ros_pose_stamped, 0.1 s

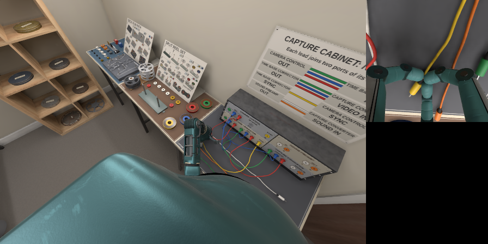R 411 205 857, 0 0 -100, -88 47 0, 4, tips 0 -15 136, 3 2 136, -10 6 134. Base. Camera 81 48 1614, 40 37 -84, 68 -73 0
pose: {position: {x: 0.4113, y: 0.2049, z: 0.8572}, orientation: {x: -0.515, y: 0.857, z: -0.001, w: 0.000}}
gripper: {position: 0.0035}
thumb: {thumb_x: 0.0000, thumb_y: -0.0152, thumb_z: 0.1357}
index: {index_x: 0.0029, index_y: 0.0017, index_z: 0.1356}
middle: {middle_x: -0.0101, middle_y: 0.0059, middle_z: 0.1342}
base: {forward: 0.0000, left: 0.0000, turn_left: 0.000}

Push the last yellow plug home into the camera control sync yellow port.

pose: {position: {x: 0.4113, y: 0.2050, z: 0.8569}, orientation: {x: -0.515, y: 0.857, z: -0.001, w: 0.000}}
gripper: {position: 0.0000}
thumb: {thumb_x: 0.0000, thumb_y: -0.0109, thumb_z: 0.1333}
index: {index_x: -0.0021, index_y: -0.0013, index_z: 0.1317}
middle: {middle_x: -0.0078, middle_y: 0.0048, middle_z: 0.1330}
